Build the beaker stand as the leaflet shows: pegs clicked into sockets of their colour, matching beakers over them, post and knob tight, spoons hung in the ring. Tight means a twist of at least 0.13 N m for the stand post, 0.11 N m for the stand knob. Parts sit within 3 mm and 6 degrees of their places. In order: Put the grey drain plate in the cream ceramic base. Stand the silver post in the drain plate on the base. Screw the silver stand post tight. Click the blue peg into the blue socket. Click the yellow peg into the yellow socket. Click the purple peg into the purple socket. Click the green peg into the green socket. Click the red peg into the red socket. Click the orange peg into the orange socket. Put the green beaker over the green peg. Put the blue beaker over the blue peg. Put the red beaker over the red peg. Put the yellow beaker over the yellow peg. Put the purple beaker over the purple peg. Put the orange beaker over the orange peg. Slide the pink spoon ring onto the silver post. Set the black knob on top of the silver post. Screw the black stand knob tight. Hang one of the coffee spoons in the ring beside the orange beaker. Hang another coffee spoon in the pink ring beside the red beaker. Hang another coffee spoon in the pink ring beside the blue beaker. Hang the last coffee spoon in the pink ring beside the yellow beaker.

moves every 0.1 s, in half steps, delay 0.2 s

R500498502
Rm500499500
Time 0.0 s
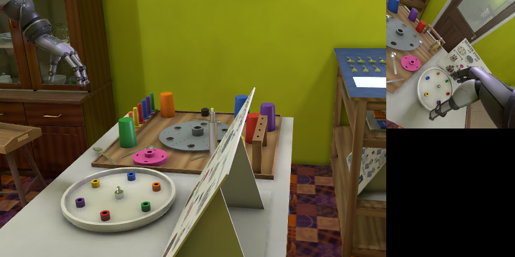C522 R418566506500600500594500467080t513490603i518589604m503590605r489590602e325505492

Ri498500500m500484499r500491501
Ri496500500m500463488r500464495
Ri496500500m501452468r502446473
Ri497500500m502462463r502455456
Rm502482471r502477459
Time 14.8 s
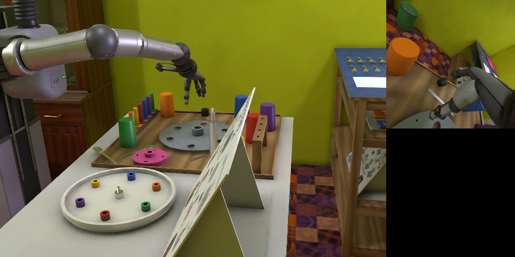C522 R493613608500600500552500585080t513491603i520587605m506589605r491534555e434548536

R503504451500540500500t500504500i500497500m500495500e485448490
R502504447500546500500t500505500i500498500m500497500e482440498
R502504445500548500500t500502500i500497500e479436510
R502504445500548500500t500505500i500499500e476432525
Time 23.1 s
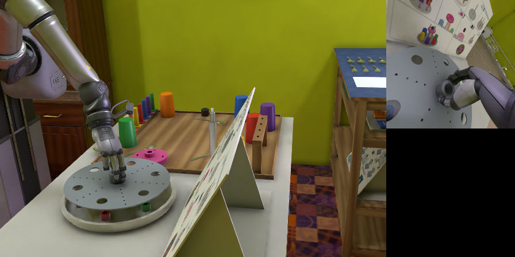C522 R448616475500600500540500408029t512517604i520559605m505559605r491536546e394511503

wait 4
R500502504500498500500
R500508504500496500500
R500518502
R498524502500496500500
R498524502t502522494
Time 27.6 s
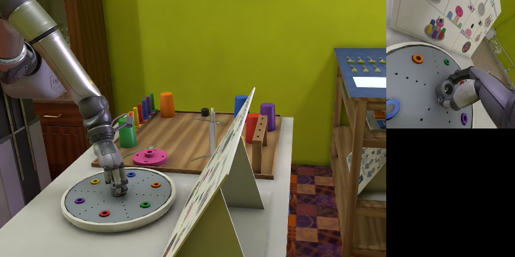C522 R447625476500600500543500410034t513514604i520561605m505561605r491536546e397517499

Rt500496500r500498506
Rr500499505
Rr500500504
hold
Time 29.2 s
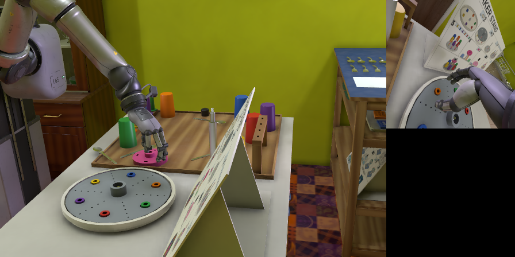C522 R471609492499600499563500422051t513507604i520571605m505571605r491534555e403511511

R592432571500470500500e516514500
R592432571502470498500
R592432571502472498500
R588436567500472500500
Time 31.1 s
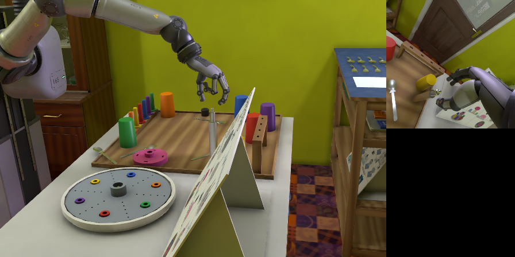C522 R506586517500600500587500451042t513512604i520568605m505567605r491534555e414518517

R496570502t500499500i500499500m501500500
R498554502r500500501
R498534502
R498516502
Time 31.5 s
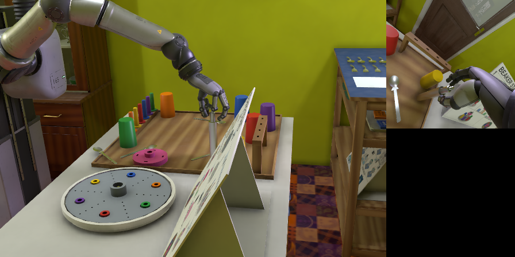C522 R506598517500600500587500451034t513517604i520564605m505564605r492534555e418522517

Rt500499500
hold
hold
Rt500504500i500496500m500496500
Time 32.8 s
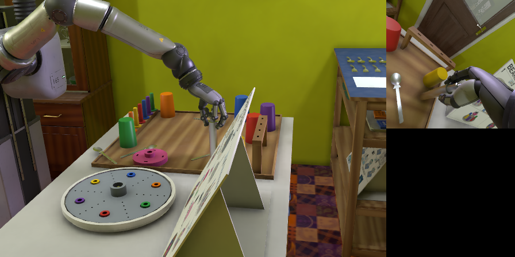C522 R506602517500600500587500451022t513521604i520555605m506557605r492534555e419523518

Rt500499500i500499500m500496501
Rm500495500
Rt500506499i499496499m499499500
Rt501515497i499492498m499497498r500500498
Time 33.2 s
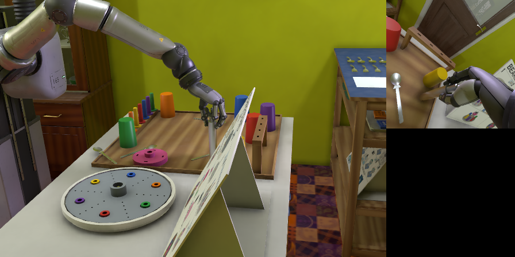C522 R506602517500600500587500451018t513522605i520552606m506553606r492534555e419523518

R498496502t501515496
R498486502t502514496i499492497m500495497r500500497
R498470502500498500500t502514496i498491497m500494497
R498444500500496500500r500500498
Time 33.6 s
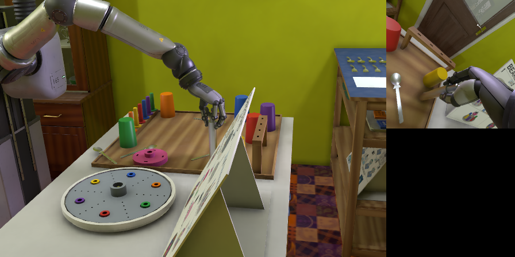C522 R506602517500600500587500451015t512524605i521551606m505553605r492534554e419523518

R494424497500490500500r500500498
R487416491500480500500r500500498
R480422484500472500500t502516495i498490497r500500498
R469440471500464500500t503518494i498489496m500493497r500500498e446494431
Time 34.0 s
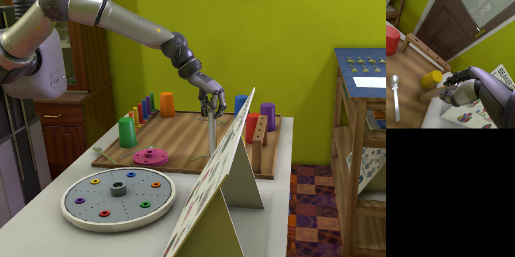C522 R506593517500600500589500454015t512524605i520551606m505553605r492534551e416521517

R460458462500460500500t503520493i498488496m500492497r500501498
R453476455500458500500r500501498
R453488457500460500500
R460494466500468500500m499492496r500501499
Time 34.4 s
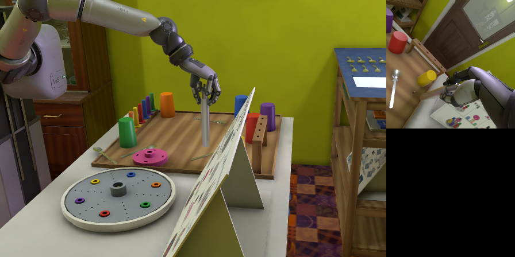C522 R501584512500600500596500473014t512525604i521551606m506553605r492534549e408519507

R471498475500478500500
R483498488500488500500
hold
hold
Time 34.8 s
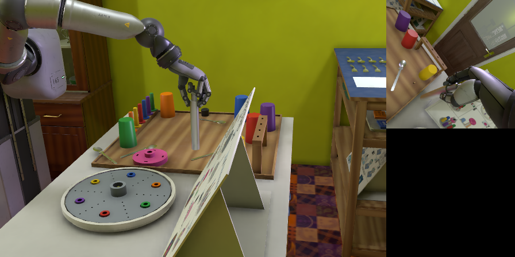C522 R494583505500600500600500490014t512525604i521550606m505553605r492535548e400522497

hold
B499499500
B492495500
B479488500
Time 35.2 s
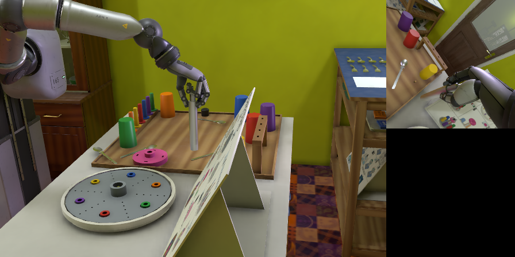C522 R494584505500600500600500491014t512525604i521550606m505553605r492535548e398522495

B466481500
B459477500
B460478500
B469483500
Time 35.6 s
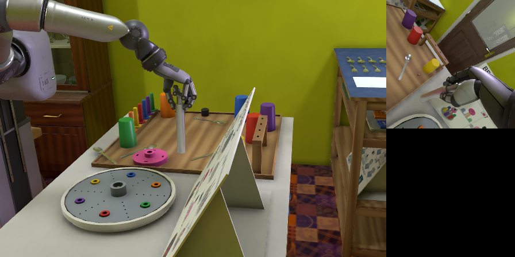C522 R483584502500600500600500491014t512525604i521550606m505553605r492535548e389522493

B484490500
Ri497488495r500501499
hold
hold
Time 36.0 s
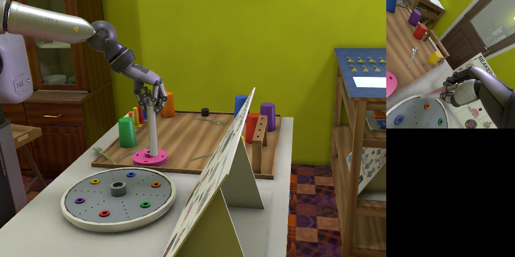C522 R469583498500600500600500491014t512525604i521550606m505553605r492536548e375522488

hold
hold
hold
hold
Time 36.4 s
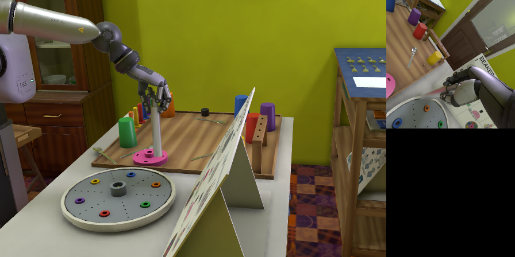C522 R471584498500600500600500491014t512525604i521550606m505553605r491536547e375522488

hold
R494498499500496500500
R487500491500488500500
R478504482500478500500
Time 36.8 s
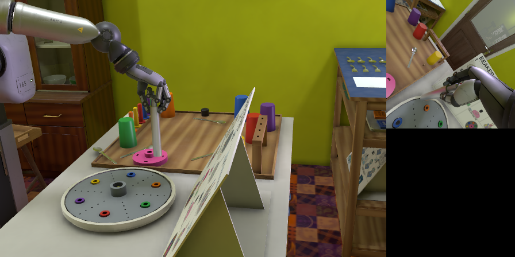C522 R470584498500600500600500491014t512525604i521550606m505553605r491536547e375522488

R471506473500468500500
R464510466500462500500
R460510462500456500500
R458510462500454500500
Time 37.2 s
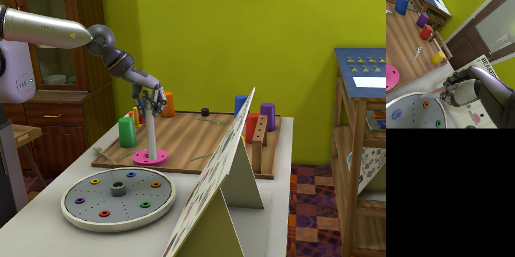C522 R467585495500600500600500505014t512525604i521550606m505553605r491536547e372525484

R458510460500452500500
R458510460500452500500
R458512460500452500500
R458510460500454500500
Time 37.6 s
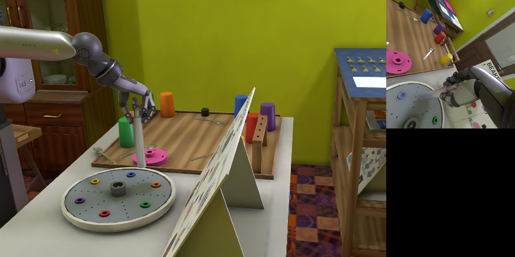C522 R460587488500600500595500531014t512525604i521550606m505553605r491536547e366534476

R458510460500454500500
R460510462500454500500
R462510466500458500500
R469506473500466500500
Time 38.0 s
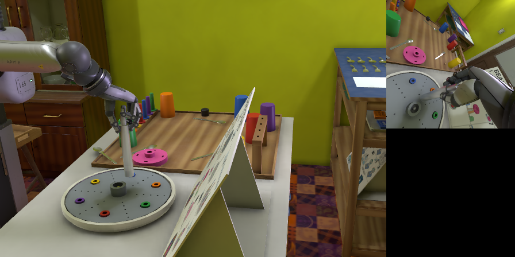C522 R453589481500600500584500555014t512525604i521550606m505553605r491536547e362540473

R478504482500476500500
R487500491t504519493i497487495m500493497
hold
R498498500498498500500
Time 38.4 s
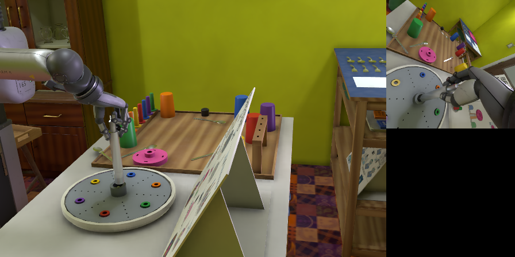C522 R448591476500600501572500570014t512525604i521550606m505553605r491536547e361543471

hold
hold
hold
R498498502502500500500
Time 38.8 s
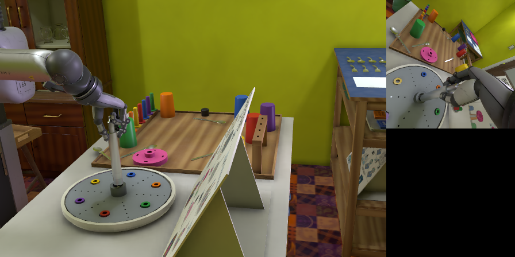C522 R448591476499600500571500571014t513525604i520550606m505553605r491536547e361544471

R496500504
R494502505504500502500
R494506505
R496510502
R498510502
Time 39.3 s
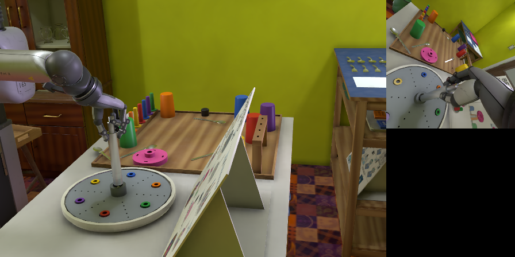C522 R447591476499600501571500571014t513525604i520550606m505553605r491536547e361544471

R500508502
R500506502
R500504502
R500504502
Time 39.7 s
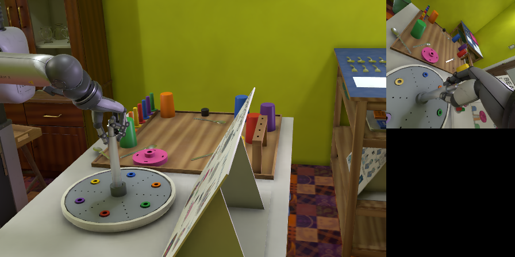C522 R447593476499600502571499571014t513525604i520550606m505553605r491536547e361545471

R500506502
R498508502
R498510502
hold
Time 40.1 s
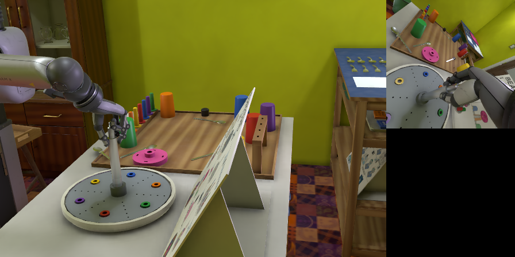C522 R447594476499600502571499571014t513525604i520550606m505553605r491536547e361545471

hold
R498500502t502518494i497486494
hold
hold
R498500502498502500500
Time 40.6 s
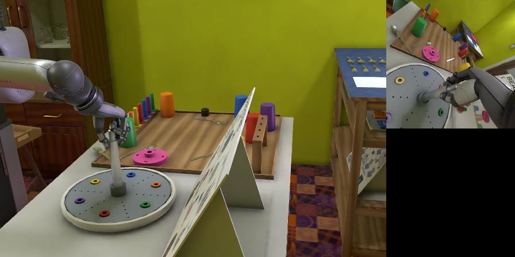C522 R447596476499600502571499571014t513525604i520550606m505553605r491536547e361545471

R500500500496508498500t503516495i497488495m501494498
R500500500496516496500t503515495
R500500500496532496500i497489496
R500500498498552498500t503515496i498489496m500495498e461500490
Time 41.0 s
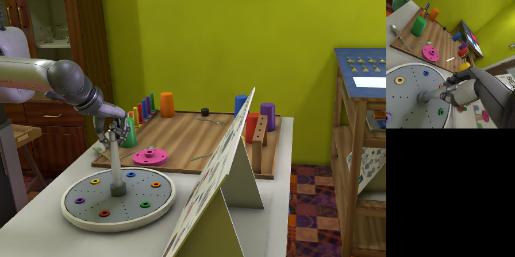C522 R447596476499600501572500570014t512525604i520550605m505553604r491536547e361545471

R498500498498578500500t503514496
R498500500500600500500i498489496
R498500500500610498500e465450508
R500500500500612498500
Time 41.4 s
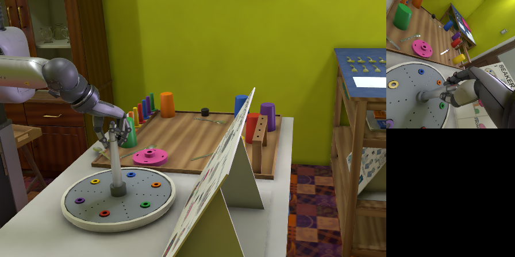C522 R448596476500600499587501549014t512525604i520551606m506553605r491536547e355545470

R498500500500610498500e512408537
R498500500500610498500
R498500498500614498500
R498500498500620498500e565432559
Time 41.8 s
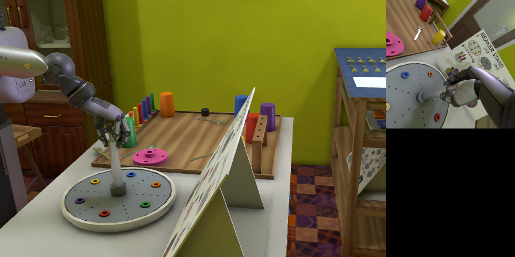C522 R448596476499600500599501488014t512525604i520551606m506554605r491536547e353535472

R498500498498624498500
R496500500498626498500
R496500500498626498500e594478568
R496500500498628500500
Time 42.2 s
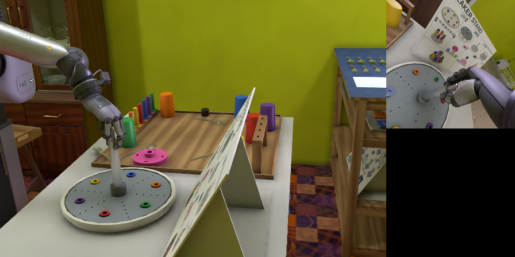C522 R448596476500600501570501429015t512525604i520551606m506553605r491536547e362522482

R496500502498628500500e595512560
R496500502498626500500
R496500504500626500500
R496500504500626500500e579554542
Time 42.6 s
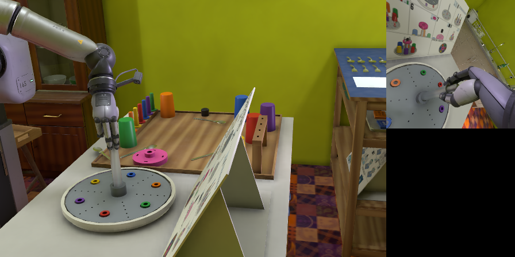C522 R448596475501600500505500400015t513524604i520550606m506553604r491536547e378519493

R497500506500604500500i498490496m500497499
R497498506500564502500
hold
hold
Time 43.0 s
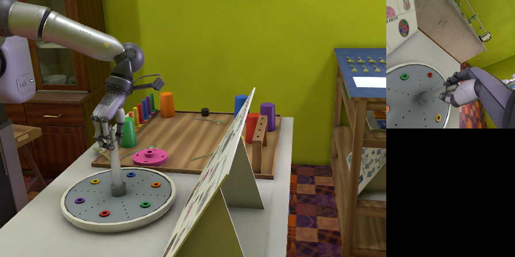C522 R448596475501600499439500421015t512524604i520550605m506552604r491536547e391527500

hold
hold
Rt502511497i499492497
R499498506500494500500t501504499i500497499m500499499
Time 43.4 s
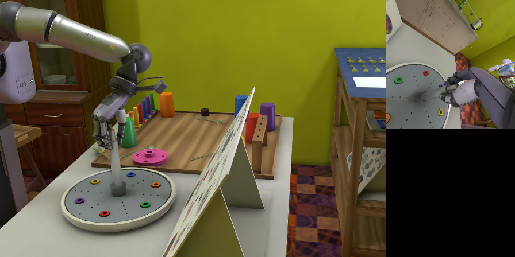C522 R448596475500600499429499430015t513524604i520550605m506553605r491536547e393529501

R499498506500486500500t500499500i500501500m500501500
R498498504500472500500t500498500i499502500m500502500
R498498504502438500500t499496500i499503500m500503500
R498496502502402500500t499495500i499503500m500504500e440454466
R498496502500378500500i500507499m500505500r500499504
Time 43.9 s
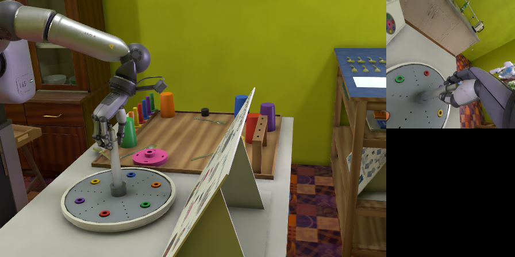C522 R448596475500600499433499425018t513523604i520553606m506554605r491536547e392528501

R498496502500368500500t500498500r500497505e410462445
R498498504500366500500i500504500r500498506
R499498506500366500500t500501500m499500500r500499505e398496431
R499498506500366500500r500500504
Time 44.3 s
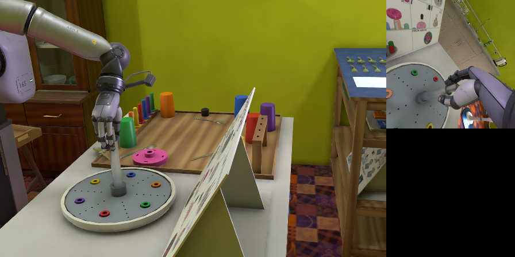C522 R448596475500600500489500401028t512518604i520559605m506559605r492535550e381520495

R499498506500366500500
R498498504500370500500
R498498504500376500500e423560436
R500498502498384498500
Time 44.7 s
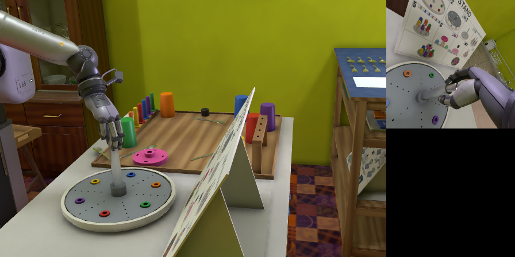C522 R448596476499600500562501422028t513519604i520560606m505559605r492534555e364521483

R502498502498388498500e456584448
R502500500498390498500
R500500500500388498500
R498498498500388498500
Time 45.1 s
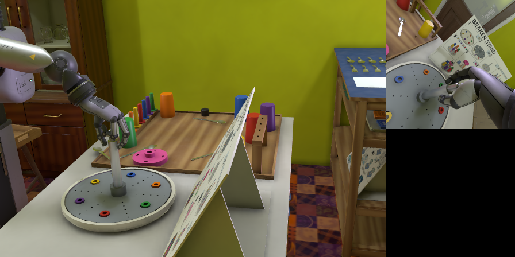C522 R448596476499600500598501479028t513519604i519560606m505559605r492534555e353531474

R498498500500380498500
R500496502500372498500
R503496506502366498500
R503496508502364498500
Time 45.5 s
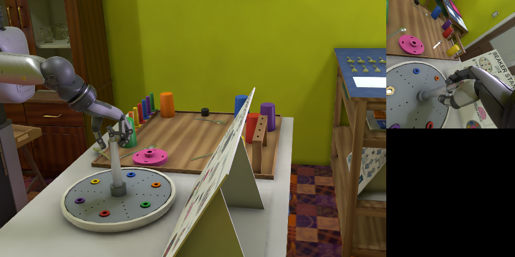C522 R447596475499600499591501542028t513519604i519560606m505559605r492534555e355542470

R503498508502364498500
R501498506502366500500
R499498506502398500500
R499496506502442500500
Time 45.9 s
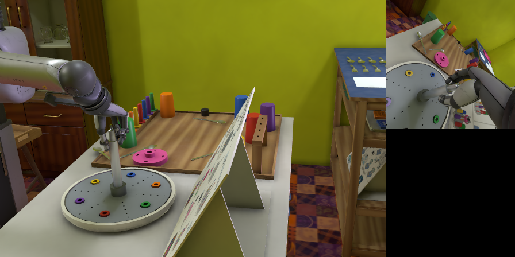C522 R448596475500600499536501593028t513519604i519560606m505559605r492534555e373545476

hold
hold
hold
hold
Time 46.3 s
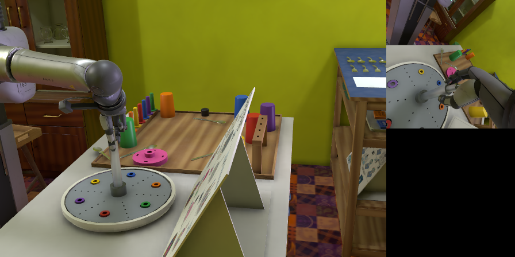C522 R448596476500600500492500600028t513519604i519560606m505559605r492534555e386548484

hold
Rt500502500i500497500m500498501
Rt500505500i500494500m500496501
R498498500500504500500m500496500
R498498500500508500500t500505500i500494500m500494500
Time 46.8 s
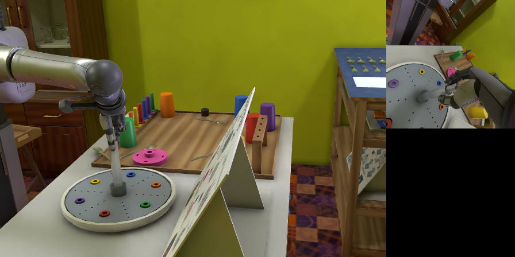C522 R448596476500600500492500600027t513519604i519560606m505559605r492534555e387548484

R498498500500514500500t500499500i500494500m500494500
R496498502498526500500i500494500m500495500
R498498502498544500500t500503499i500498499m500499499e450490465
R498500500498572500500t501511497i500497498m500498498r500500499
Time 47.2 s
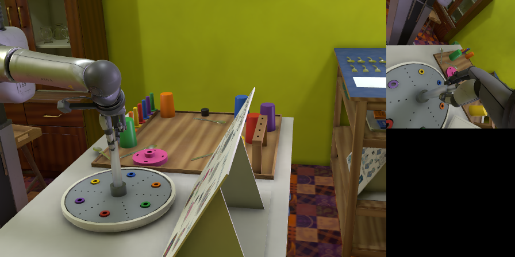C522 R448596476500600500495500600018t512523605i520553606m505554606r492534555e386548483

R498500498500602498500t502515496i499494497m500495497r500500497
R498498500500622498500t502514496i499492497m500493496
R496498502502632498500t502512497m500492497e376488453
R498498502502634498500r500500498
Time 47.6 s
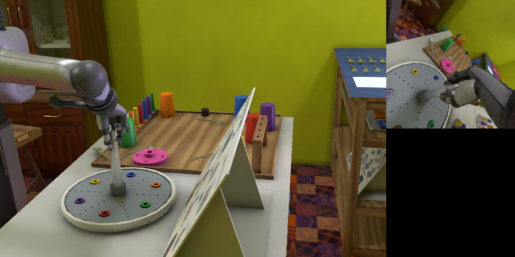C522 R448596475499600499531502595015t512525604i520553605m505554605r492534554e374545476

R498496502502630496500m499491497r500500498
R500496504502622496500r500500498e442452502
R501498506500614496500e477410529
R500498504500608496500r500500498e518358571
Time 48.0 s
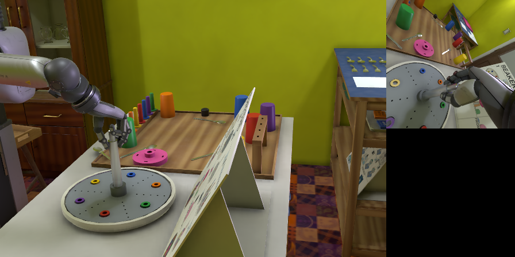C522 R447596475498600499588502548015t512526604i521552605m506554605r492534551e356542470

R498498500500608496500
R496496498500610498500
R496496498500616498500t504513496i498494498m500493497r500501498
R496496498500624498500e604418662
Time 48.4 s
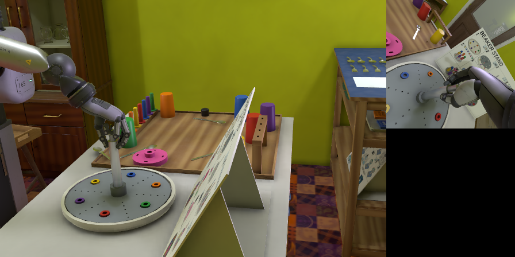C522 R448596476499600500599501485014t511524604i520551605m505553605r492534549e357523479

R496496498498630498500
R498496500496636498500
R498496500496636498500i499491498r500501499e585520583
R498496502498636498500
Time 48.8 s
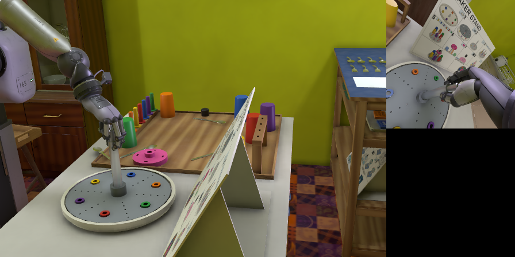C522 R448596476500600501567501426015t513525604i520552605m505553605r492535547e373506505

R498498502500636498500
R498498504500636500500e577566520
R499498506500636500500t500515496i498494498m500496498
R499498506500636500500
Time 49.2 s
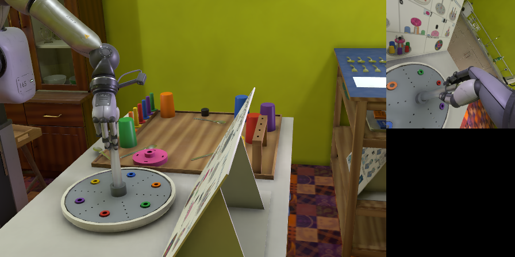C522 R448596475501600500494500400015t514523604i521550605m505551605r492536547e387511516

R499498506500612500500
R499498506500568500500
hold
hold
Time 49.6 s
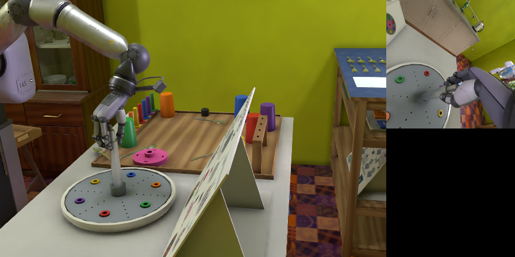C522 R448596475500600499426500432015t511524604i520551606m505552605r492536546e399524517

R496498504500502500500
hold
Rt502510497i499494498m500495498
R498498502502498500500t501503499i500498499m500498499
